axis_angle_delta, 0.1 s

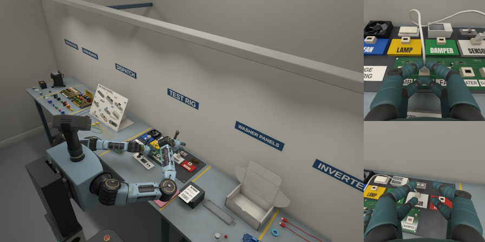R 675 -125 193, 78 14 -62, 17 -99 0, 27, tips 19 -22 131, 19 22 131, -19 21 131, -19 -21 131. L 604 80 50, 77 0 -63, 0 -100 0, 0, tips 19 8 131, 19 -8 131, -19 -5 131, -19 5 131. Base. Camera -241 -904 1219, 63 53 -57, 67 -74 5

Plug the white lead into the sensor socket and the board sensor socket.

right position: 0.1 0.0 -0.1; rotation: -0.02 0.99 0.13 0.1; gripper: 2.7; thumb: 0.0 0.0 0.0; index: 0.0 0.1 0.0; middle: 0.0 0.0 0.0; ring: 0.0 0.0 0.0
left position: 0.1 0.0 -1.3; rotation: 0.09 1.00 0.01 0.8; gripper: 0.0; thumb: 0.0 -2.6 -1.6; index: 0.0 3.8 -2.8; middle: 0.0 3.5 -2.8; ring: 0.0 -3.5 -2.7
